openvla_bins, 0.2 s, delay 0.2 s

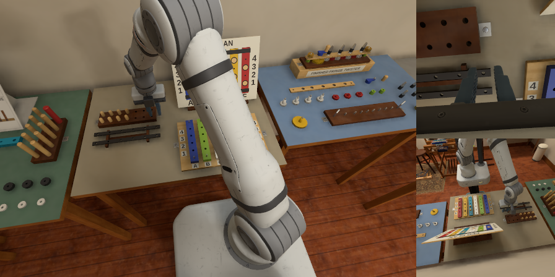R -211 -105 803, 0 55 83, 99 -13 9, 24. Base. Camera 675, 0 -55 -83

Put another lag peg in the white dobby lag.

91 127 133 128 128 128 55 128 128 128
